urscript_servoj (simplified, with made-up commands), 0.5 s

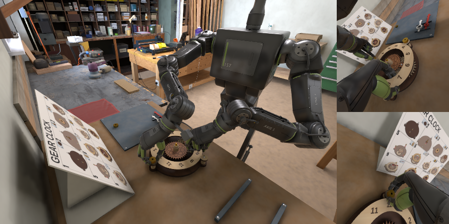R joints 76 4 -87 58 40 -83 92, 632 -41 908, 0 0 -100, 84 -54 0, 17, tips 15 30 124, 24 61 125, 6 62 125, -10 43 56, -22 42 51. L joints 36 27 -45 107 46 -73 0, 466 47 895, 2 -2 -100, -63 78 -2, 26, tips 15 -26 124, 23 -67 125, 6 -68 125, -10 -43 56, -22 -42 51. Torso joints 461. Base. Camera 886 252 1362, -63 -55 -54, -67 74 2
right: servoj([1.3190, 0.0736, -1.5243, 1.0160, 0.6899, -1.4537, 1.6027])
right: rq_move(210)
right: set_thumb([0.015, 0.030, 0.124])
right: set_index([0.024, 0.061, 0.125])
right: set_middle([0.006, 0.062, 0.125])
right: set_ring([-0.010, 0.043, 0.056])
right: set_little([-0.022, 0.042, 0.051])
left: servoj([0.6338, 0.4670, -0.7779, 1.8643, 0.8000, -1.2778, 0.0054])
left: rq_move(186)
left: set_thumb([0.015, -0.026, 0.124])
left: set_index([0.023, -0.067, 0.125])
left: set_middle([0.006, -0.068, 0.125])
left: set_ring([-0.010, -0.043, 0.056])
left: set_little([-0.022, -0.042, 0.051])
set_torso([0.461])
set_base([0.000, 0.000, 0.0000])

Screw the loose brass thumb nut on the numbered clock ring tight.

right: servoj([1.3205, -0.1489, -1.4629, 0.6300, 0.6848, -1.6018, 1.8009])
right: rq_move(205)
right: set_thumb([0.014, 0.028, 0.124])
right: set_index([0.024, 0.063, 0.125])
right: set_middle([0.006, 0.064, 0.125])
right: set_little([-0.021, 0.042, 0.051])
left: servoj([0.6336, 0.4672, -0.7774, 1.8649, 0.7993, -1.2785, 0.0066])
left: rq_move(226)
left: set_thumb([0.017, -0.043, 0.120])
left: set_index([0.023, -0.059, 0.123])
left: set_middle([0.006, -0.060, 0.122])
set_base([0.000, 0.000, 0.0002])
